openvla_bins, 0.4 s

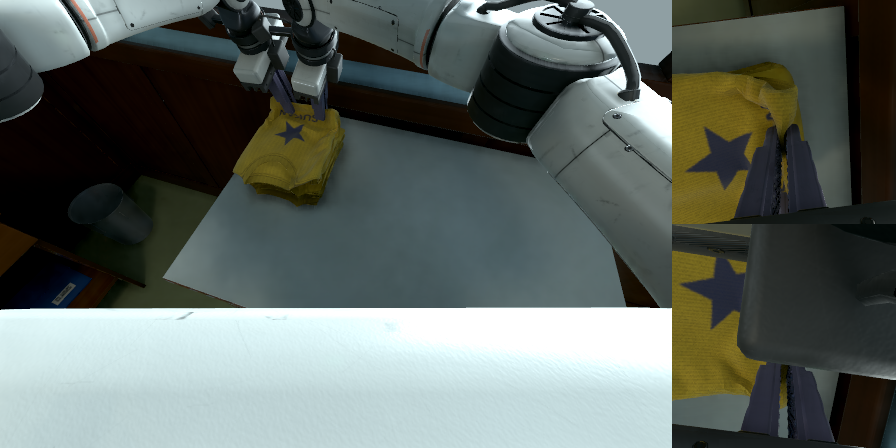R -35 -264 585, 0 18 98, 28 -94 17, 7. L -110 -285 597, 19 23 96, 29 -94 17, 7. Base. Head 0 60. Camera 1261, 0 -50 -87

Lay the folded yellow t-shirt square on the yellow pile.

131 130 148 135 129 128 15 131 130 148 133 130 127 9 128 128 128 128 128
